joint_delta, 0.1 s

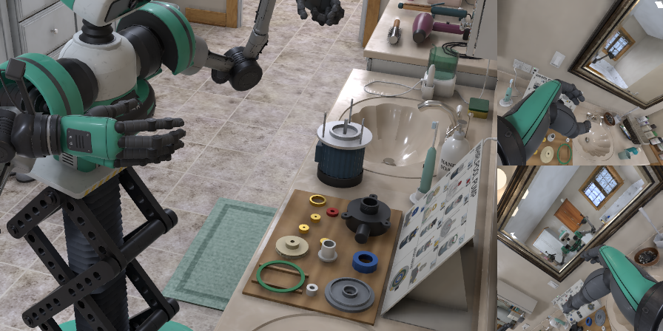R joints 20 51 40 117 -80 67 -111, 426 -334 585, 31 95 -4, 95 -31 6, 96, tips 15 -12 123, 21 106 124, 4 106 125, -13 107 122, -28 104 102. L joints 29 53 36 126 87 -86 83, 406 299 559, 37 -87 -32, -91 -41 6, 42, tips 15 -18 124, 24 -75 125, 6 -75 125, -10 -41 66, -21 -40 59. Torso joints 284. Base. Camera 1015 -1106 1077, -41 75 -51, 87 50 4

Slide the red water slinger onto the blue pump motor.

R502502500499501500501500 L553519403494475484517500t500500500i500500500m500500500r500500500l500500500 T499 B500500500
